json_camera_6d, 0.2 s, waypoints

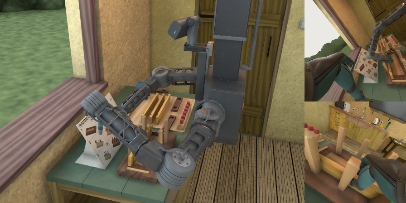R -67 231 1745, 1 77 64, 97 14 -18, 10, tips 17 34 124, 24 60 125, 4 58 125, -10 43 56. L -219 81 1295, -7 74 67, 22 67 -71, 96, tips 15 12 123, 21 -106 124, 4 -106 125, -13 -107 122. Base. Camera 1104, 0 -89 -46
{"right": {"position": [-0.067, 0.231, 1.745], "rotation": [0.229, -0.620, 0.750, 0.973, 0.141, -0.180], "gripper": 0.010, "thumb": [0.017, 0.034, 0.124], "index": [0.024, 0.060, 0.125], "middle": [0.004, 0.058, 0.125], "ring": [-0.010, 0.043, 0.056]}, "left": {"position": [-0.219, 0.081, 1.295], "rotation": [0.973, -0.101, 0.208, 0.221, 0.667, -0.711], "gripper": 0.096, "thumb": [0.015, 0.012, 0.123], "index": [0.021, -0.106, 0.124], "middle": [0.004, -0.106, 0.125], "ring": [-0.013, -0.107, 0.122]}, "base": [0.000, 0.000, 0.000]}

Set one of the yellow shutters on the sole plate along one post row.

{"right": {"position": [-0.068, 0.234, 1.746], "rotation": [0.226, -0.629, 0.744, 0.974, 0.132, -0.184], "gripper": 0.000, "thumb": [0.018, 0.061, 0.113], "index": [0.022, 0.048, 0.121], "middle": [0.005, 0.044, 0.118], "ring": [-0.010, 0.043, 0.056]}, "left": {"position": [-0.219, 0.081, 1.295], "rotation": [0.973, -0.101, 0.208, 0.221, 0.667, -0.711], "gripper": 0.096, "thumb": [0.015, 0.012, 0.123], "index": [0.021, -0.106, 0.124], "middle": [0.004, -0.106, 0.125], "ring": [-0.013, -0.107, 0.122]}, "base": [0.000, 0.000, 0.000]}
